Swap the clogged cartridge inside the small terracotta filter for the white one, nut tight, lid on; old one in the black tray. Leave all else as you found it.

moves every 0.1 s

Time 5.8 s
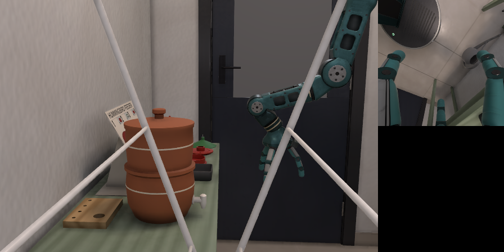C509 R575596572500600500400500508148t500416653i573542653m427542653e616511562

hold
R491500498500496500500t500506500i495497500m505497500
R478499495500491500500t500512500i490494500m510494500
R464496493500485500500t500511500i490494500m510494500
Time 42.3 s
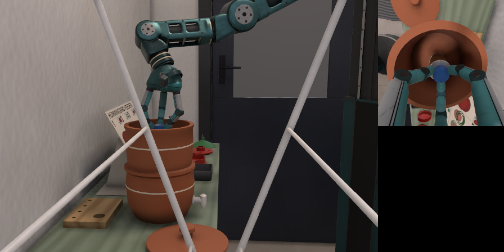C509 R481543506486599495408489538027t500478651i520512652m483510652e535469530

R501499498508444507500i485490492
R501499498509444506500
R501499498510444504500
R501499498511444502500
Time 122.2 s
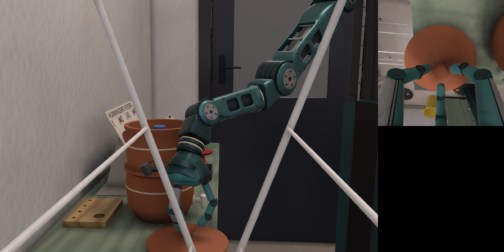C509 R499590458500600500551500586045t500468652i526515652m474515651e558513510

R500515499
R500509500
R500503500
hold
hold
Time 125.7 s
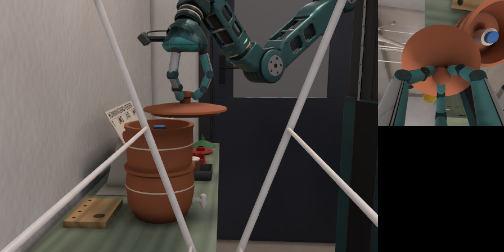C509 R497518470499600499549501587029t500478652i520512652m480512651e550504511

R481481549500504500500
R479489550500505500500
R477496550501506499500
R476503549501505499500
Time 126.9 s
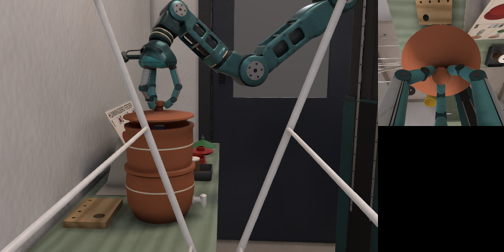C509 R480528505500600500560500580029t500478652i520512652m480512651e544508532

hold
hold
hold
hold
R502497500
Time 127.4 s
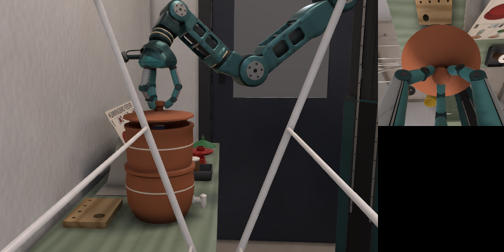C509 R480528505500600500560500580029t500478652i520512652m480512651e544508532

hold
hold
hold
R500503500t500520491i475484484
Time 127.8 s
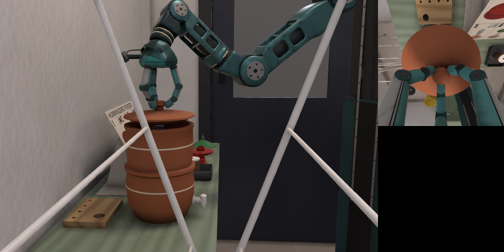C509 R480528505500600500560500580029t500478652i520512652m480512651e544508532

R500507500
R500507501
R500505500
R500505500
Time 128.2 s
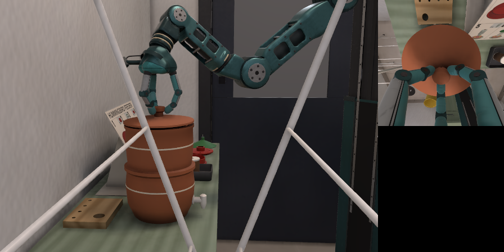C509 R480532505500600500560500580029t500478652i520512652m480512651e545509532

R501504500
R501502500
hold
hold
R500501500t500511496i487492493m513493494
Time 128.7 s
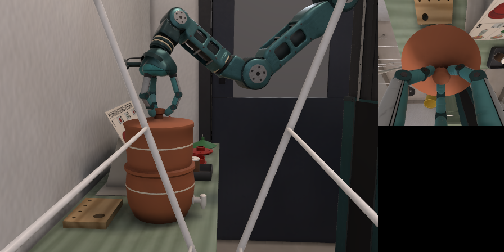C509 R480533505499600500560500580029t500478652i520512652m480512651e546510533

Rt500501500i499500500m501500500
R500501500500499499500t500499500i501500500m499500500
R500501500t500499500i501501500m499501500
Rt500498500i501501500m499501500
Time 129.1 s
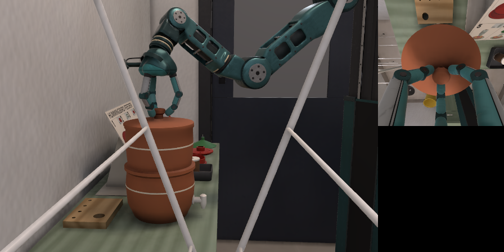C509 R480533505500600500559500581033t500475653i522513652m478513652e545510533

R500499500t500498500i502501500m498501500
R500488500t500490499i508504500m492505500
R501474501499501502500t500486500i512507500m487507500
R506465502497501509500t500482500i515509500m484509500
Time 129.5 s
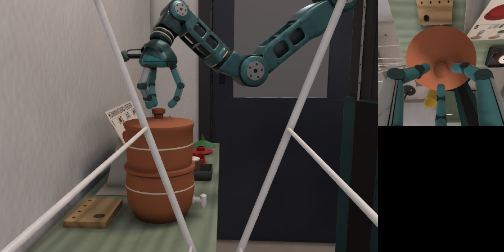C509 R480526505497600499560503580055t500464652i531518652m469518652e544508532

R513462504495501516500t500483500i516509500m483510500
R526464508493501520500t500486500i513508500m487507500
R538470512493501520500
R545483515496500513500
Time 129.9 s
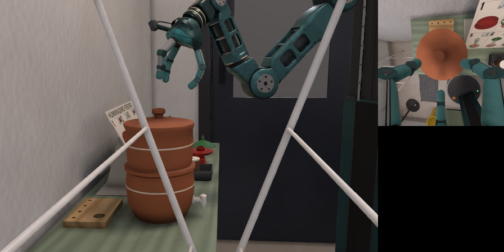C509 R490512508471595490557525578086t500448653i545526652m455526652e552517535

R547497516
R537510512501499496500t500499500
R523517508502499492500
R510513504502500494500
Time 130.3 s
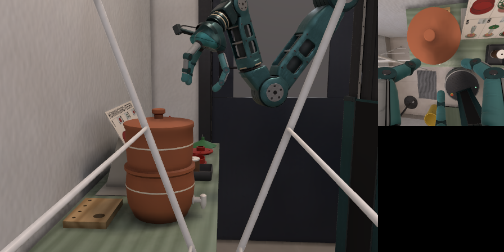C509 R506515514473596490556524579089t500447653i546526652m454526652e560524539

R503505501
hold
hold
hold
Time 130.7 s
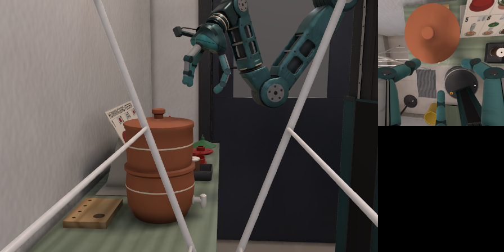C509 R507516514473596491557523579089t500447653i546526652m454526652e560524539

hold
hold
hold
hold
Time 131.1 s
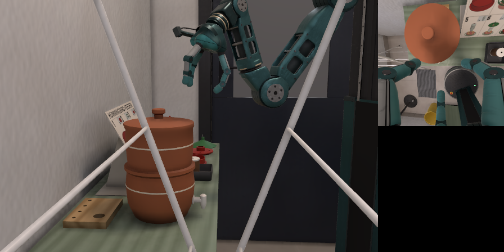C509 R506516514473596491557523579089t500447653i546526652m454526652e560524539

hold
hold
hold
hold
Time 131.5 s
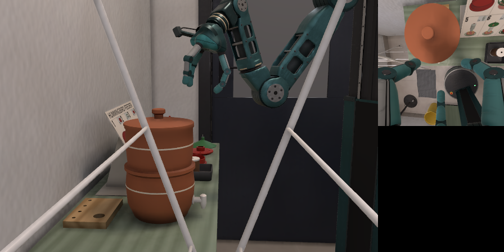C509 R506516514473596491557523579089t500447653i546526652m454526652e560524539

done
